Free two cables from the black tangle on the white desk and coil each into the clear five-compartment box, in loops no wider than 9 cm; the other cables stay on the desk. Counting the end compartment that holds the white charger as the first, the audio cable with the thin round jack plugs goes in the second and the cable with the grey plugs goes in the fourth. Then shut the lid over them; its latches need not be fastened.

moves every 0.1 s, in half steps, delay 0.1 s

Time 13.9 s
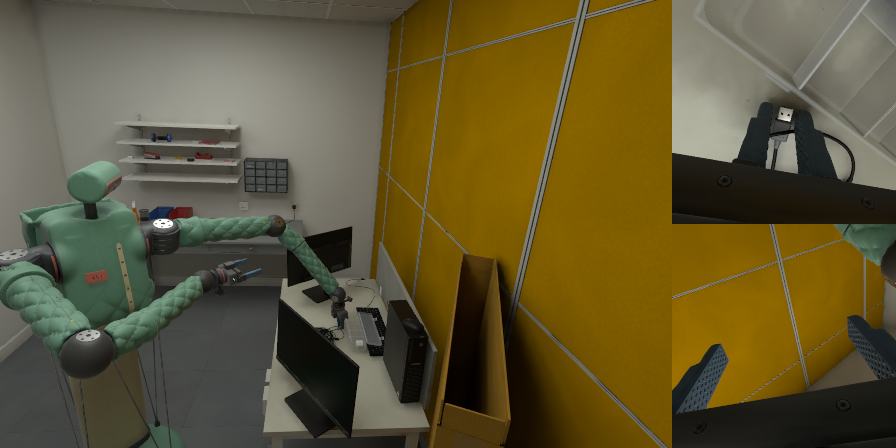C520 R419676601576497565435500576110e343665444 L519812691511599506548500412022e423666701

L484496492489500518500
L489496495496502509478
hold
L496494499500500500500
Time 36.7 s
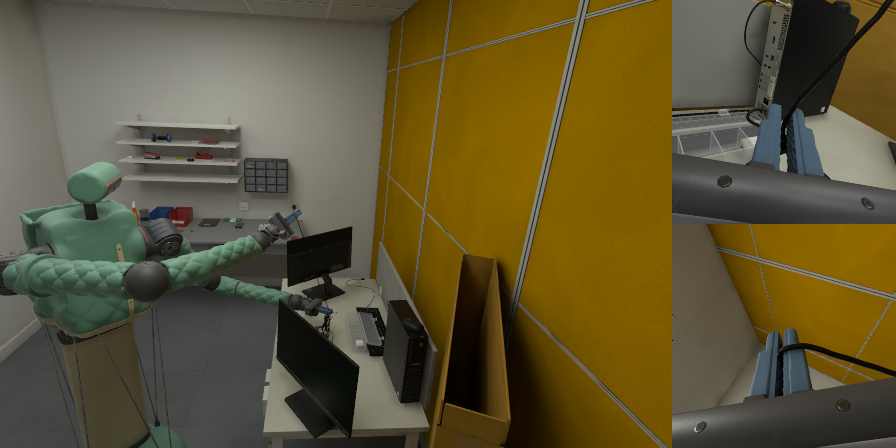C520 R464621626569452555560580494003e364634486 L504771665587492451451501413008e332755708

R491466496501500498500 L502494501
R491466496503500497500 L502494501
R490466497
R490466497e501490511
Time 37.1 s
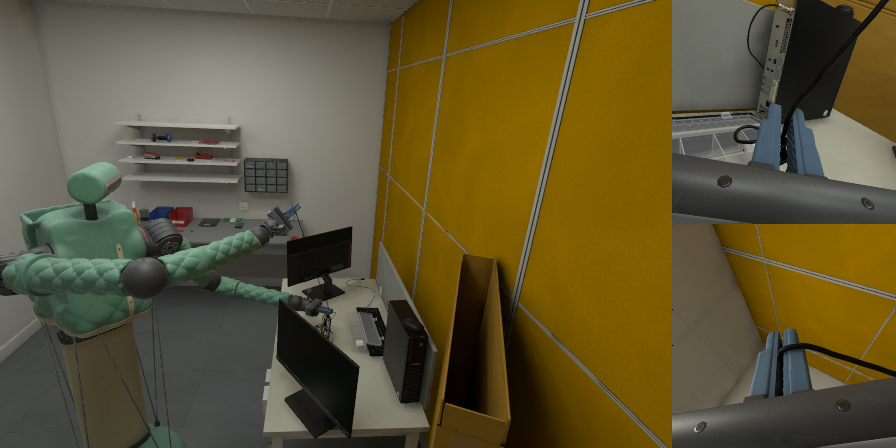C520 R463614625568451554561579495003e363632485 L505770665587491452452500412008e333755708

R490464497501500498500e499482510
R489466495
R491466496501500498500 L498494499
R491468496 L500496500501498498500
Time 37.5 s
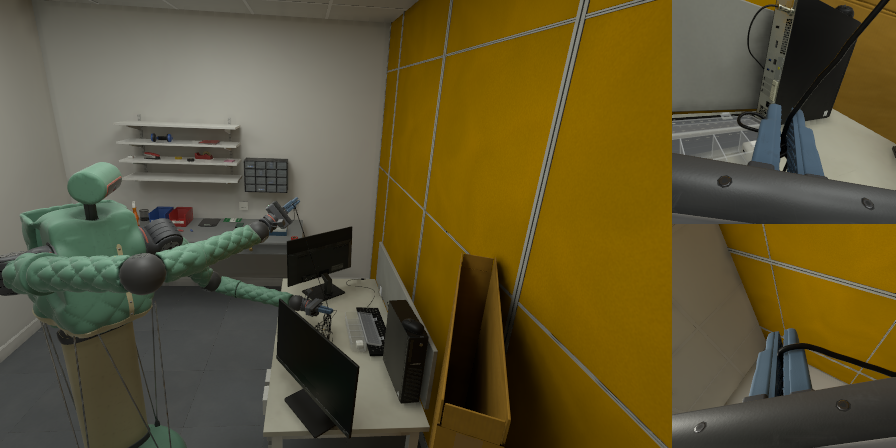C520 R463609625568450554562579496003e362628485 L505770665587491452452500412008e333755708

R492478498
hold
hold
R496496501
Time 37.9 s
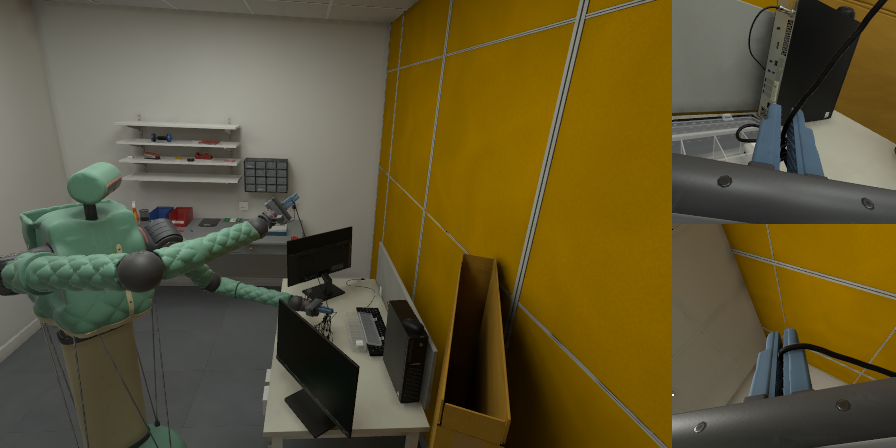C520 R462605624567450554562578496003e362627484 L506770665588490453453501412008e333756707

hold
hold
hold
hold
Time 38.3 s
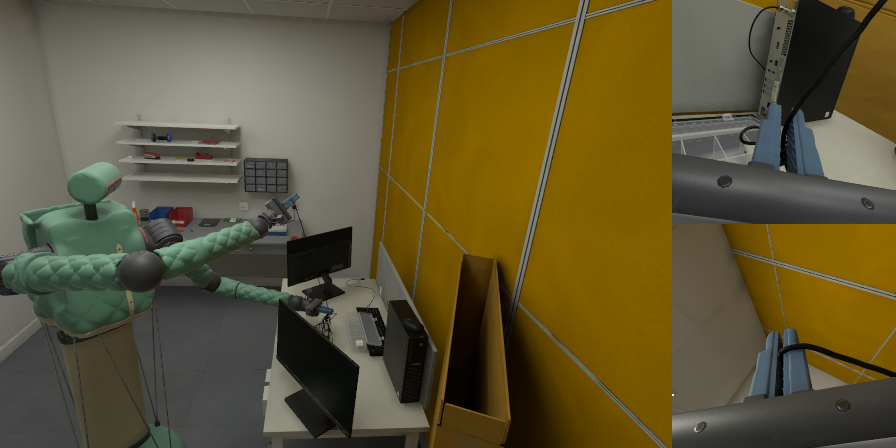C520 R462605624567450554562578496003e362627484 L506770665588490453453501412008e333756707

hold
hold
hold
hold
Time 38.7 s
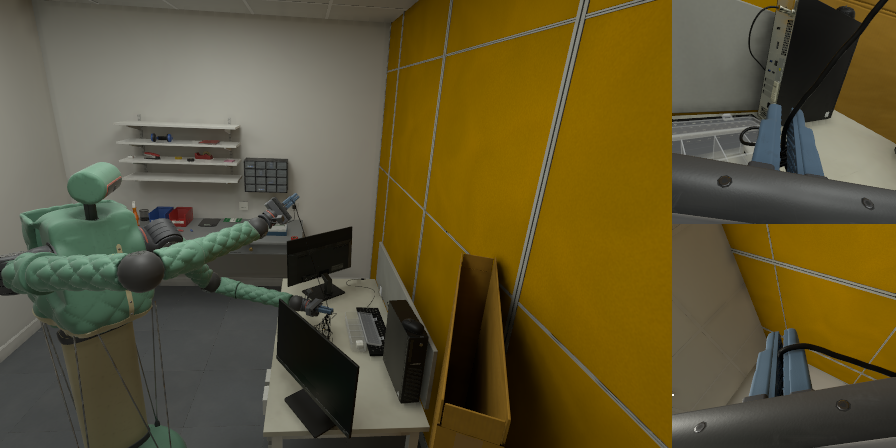C520 R462605624567450554562578496003e362627484 L506770665588490453452501412008e333756707

hold
R492482498501500498500
R490468497
R489462495e501488511
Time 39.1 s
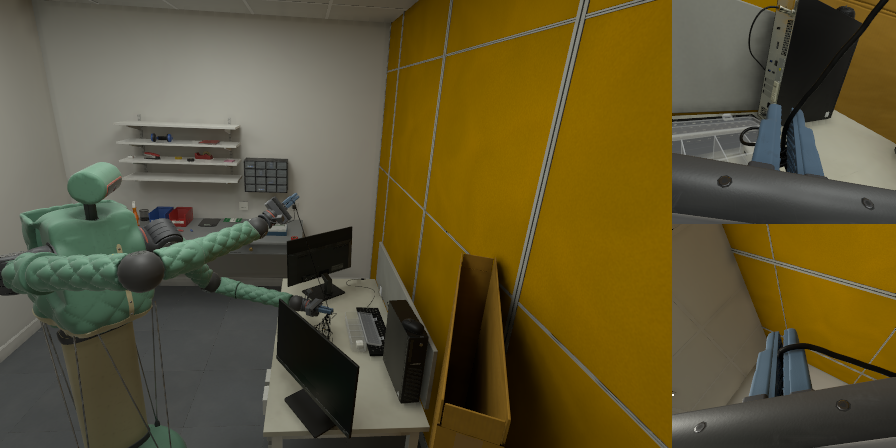C520 R462603624567449554562578496003e361626484 L506770665588490453452501412008e333756707

R489462495501500498500e501488511
R489462495e501488511
R489464495502500499500e501492511
R489464495e501492511
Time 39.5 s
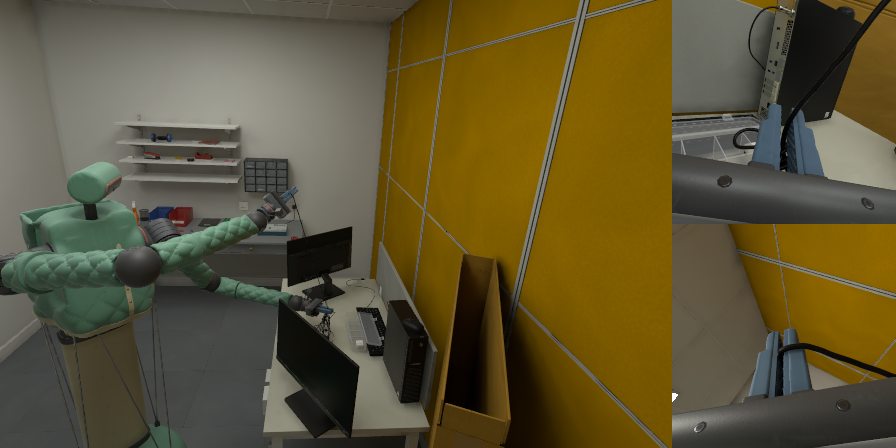C520 R460596623567448554563578496003e360621483 L505770665588490453452501412008e333756707

R489464495e501492511
R489462495501500498500e501490511
R489464495
R489462495501500498500
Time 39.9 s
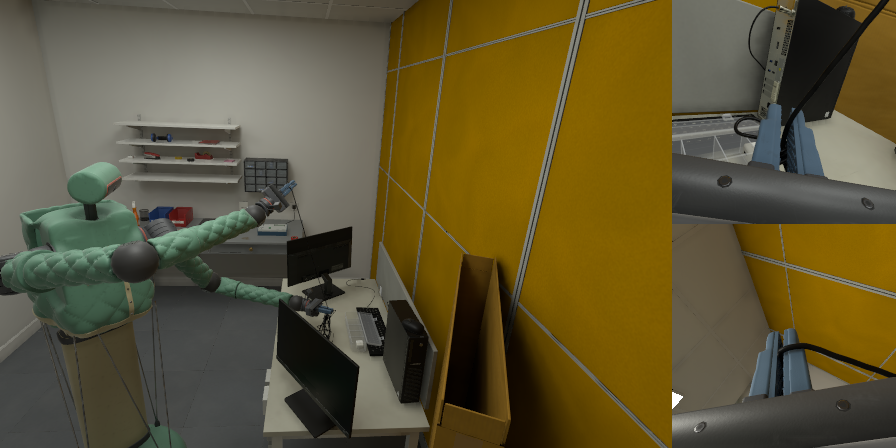C520 R459590623566448554563577497003e359618483 L506770665588490453452501412008e333756707

R489462495
R489464495501500498500
R491466496e503492513
R491464496502500499500e502490515
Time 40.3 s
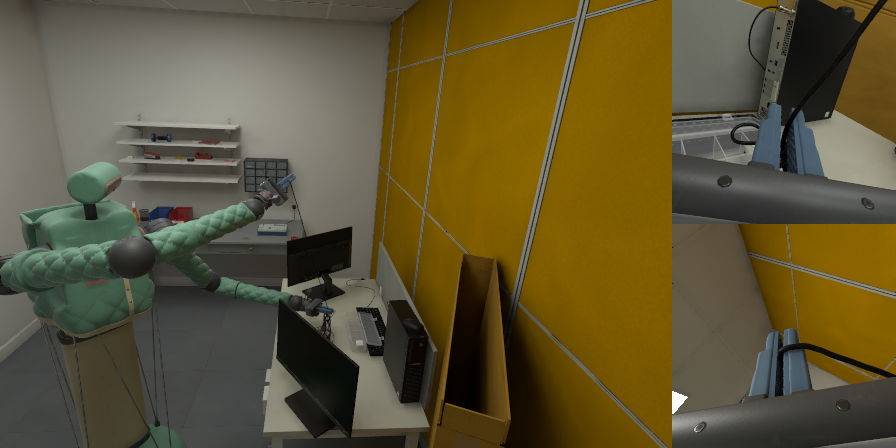C520 R458583622566447553564577498003e358615482 L505770665588490453453501412008e333756707

R488462497
R486464496501500498500
R487462494
R489464495501500498500
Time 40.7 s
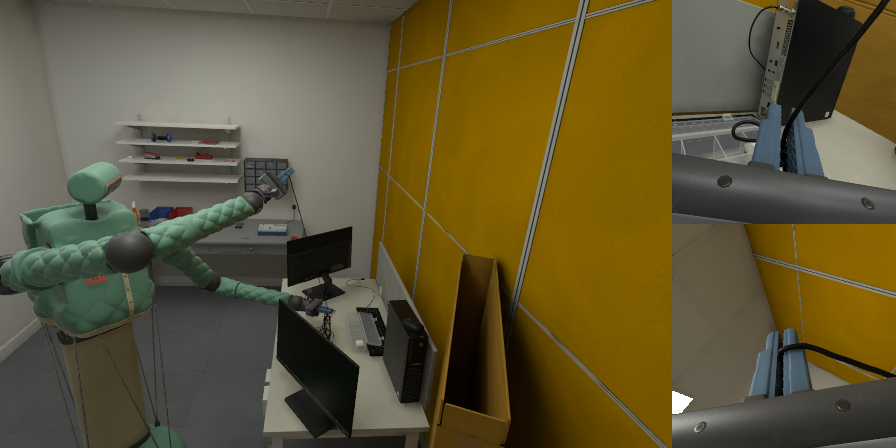C520 R457575621565446553565576498003e356610482 L505770665588490453453501412008e333756707

R491464496
R489464495502500499500e503494513
R489464495e501490513
R489464495501500498500e501490513
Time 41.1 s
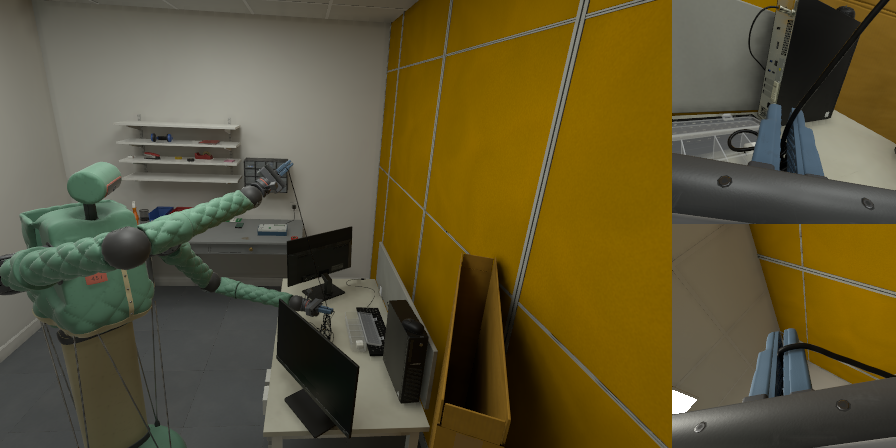C520 R456569620565445552565576499003e355607482 L506770665588490453453501412008e333756707

R489464495
R489464495501500498500
R488464497
R488462497501500498500
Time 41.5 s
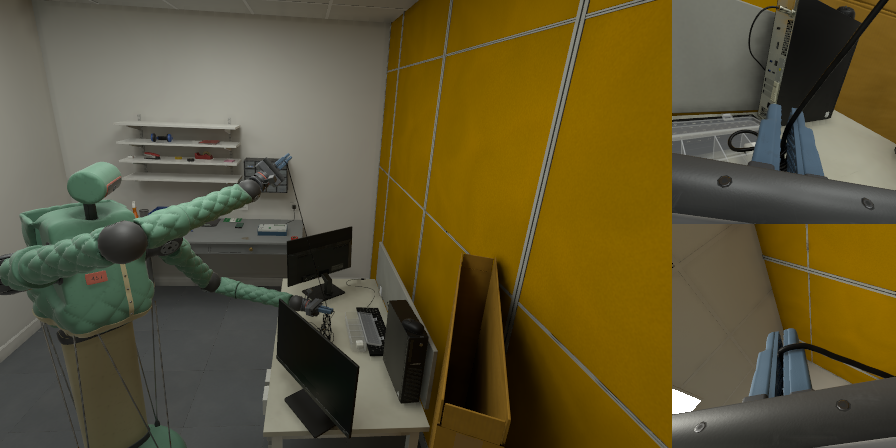C520 R454562619564444552566575500003e353604482 L505770665588490453453501412008e333756707

R489462495
R489464495502502499500e502492515
R489462495e500490515
R486462496501500498500e502492515
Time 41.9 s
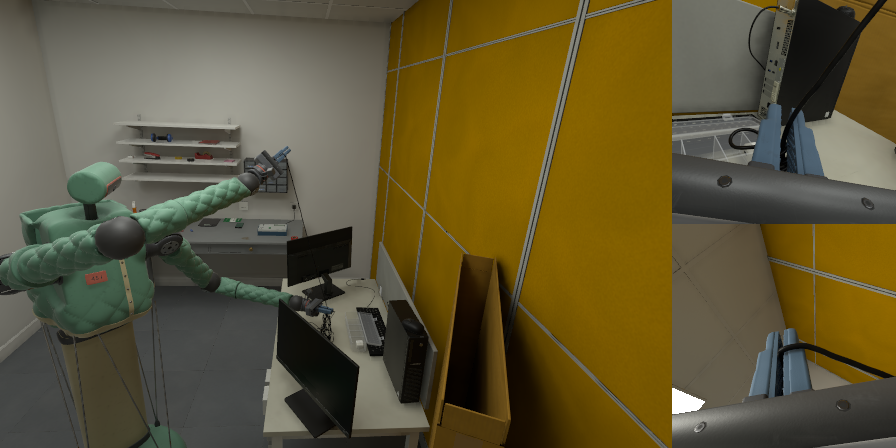C520 R453554618564443551566575500003e351599482 L506770665588490453453501412008e333756707

R487464494e503496513
R489464495501500498500e503496513
R489464495502500499500e504496516
R489462495e504494516
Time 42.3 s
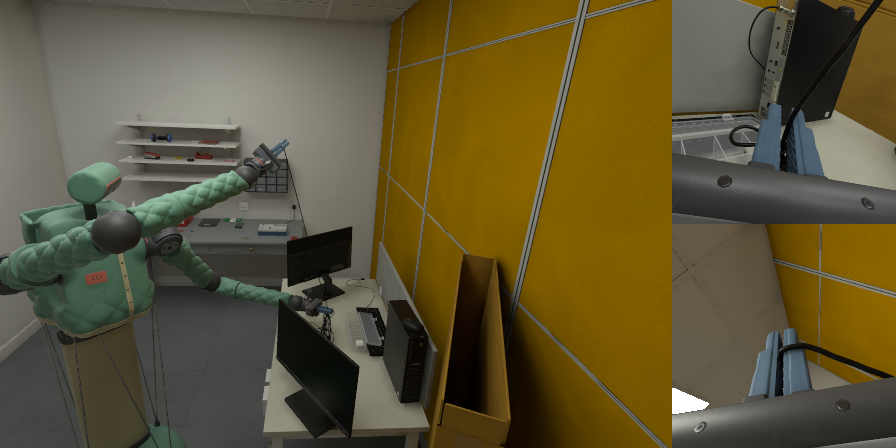C520 R452547617564442551567574500003e350596482 L505770665588490453453501412008e333756707

R489464495501500498500e502494515
R489464495501500496500e502496515
R489464495
R489462495
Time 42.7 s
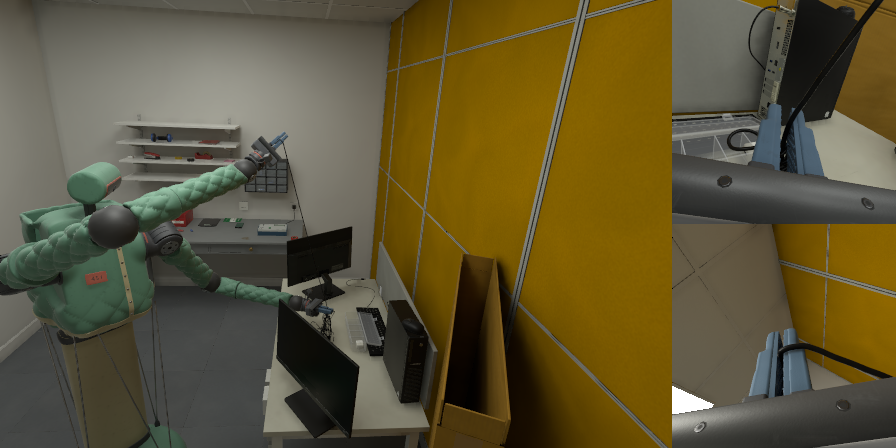C520 R451541617563441550568573501003e348593483 L505770665588490453453501412008e333756707

R487464494
R487464494501500498500
R489466495
R492476498
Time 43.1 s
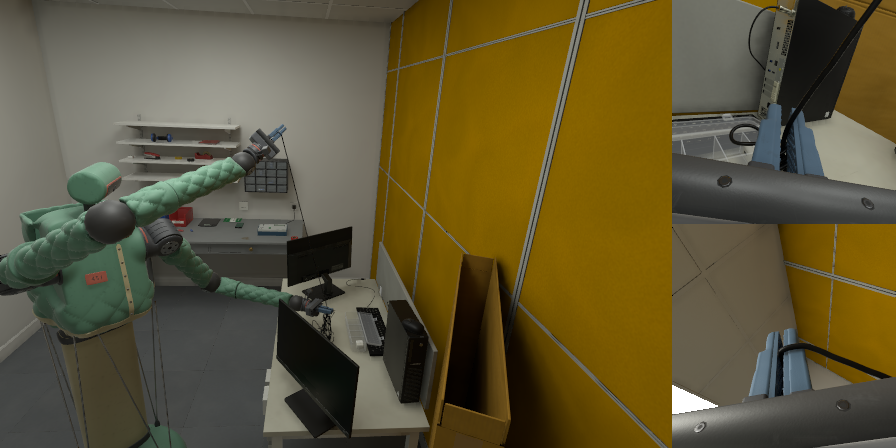C520 R449533615562440550569573502003e346589483 L505770665588490453453501412008e333756707

hold
hold
hold
hold
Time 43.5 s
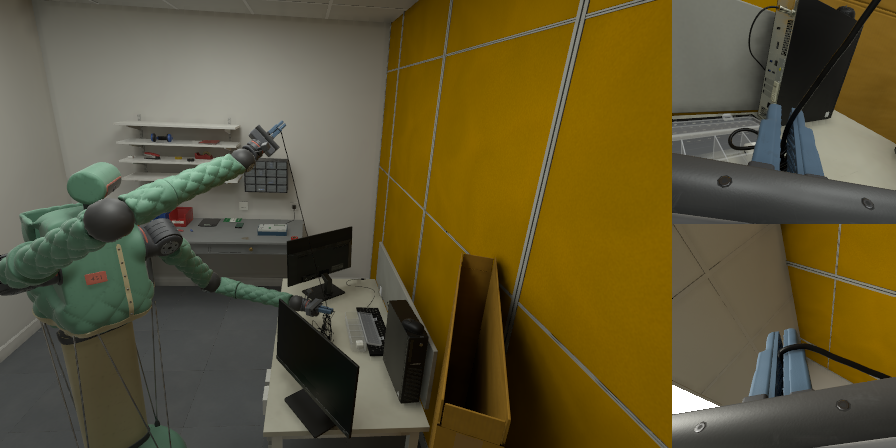C520 R449532615562440550569573502003e346589483 L505770665588490453453501412008e333756707

hold
R492496500
R490496499
hold
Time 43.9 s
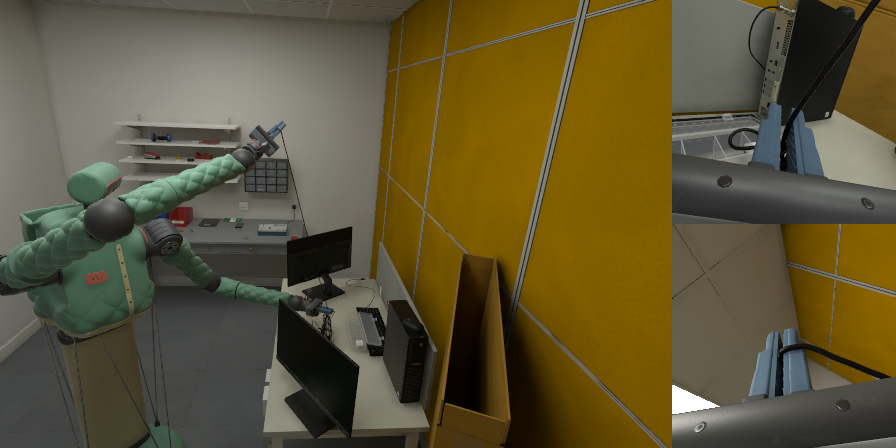C520 R449532615562440550569573502003e346589483 L506770665588490453453501412008e333756707

hold
hold
hold
hold
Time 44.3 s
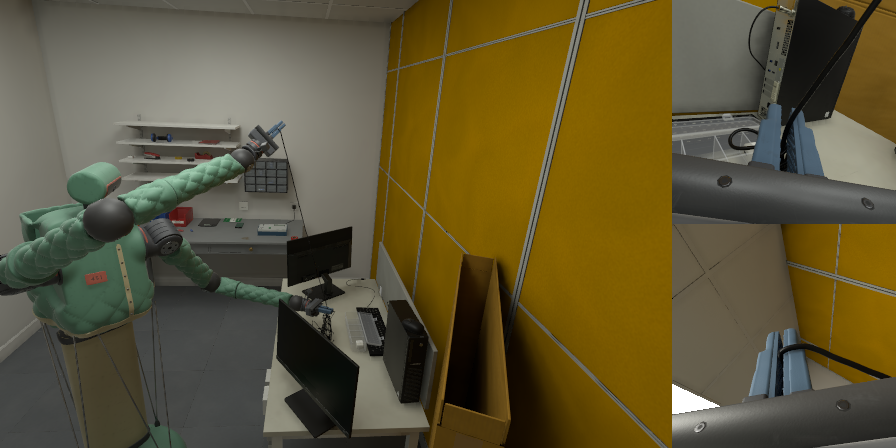C520 R448532615562440550569573502003e346589483 L505770665588490453453501412008e333756707

hold
hold
hold
hold
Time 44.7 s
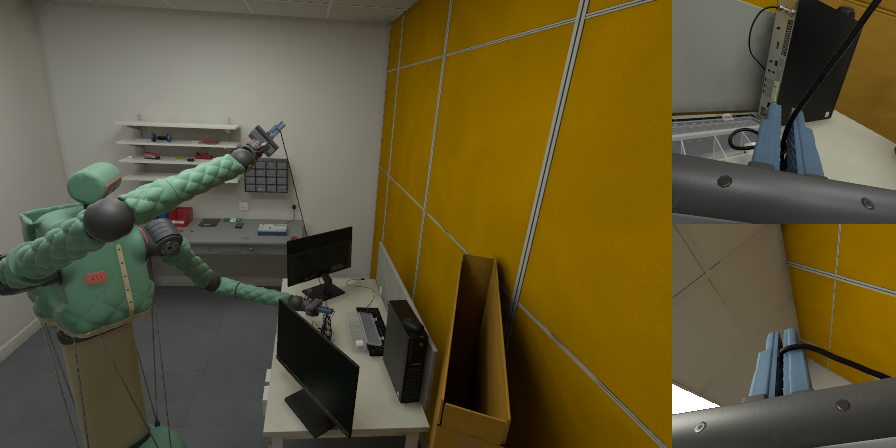C520 R448532615562440550569573502003e346589483 L506770665588490453453501412008e333756707

hold
hold
hold
hold
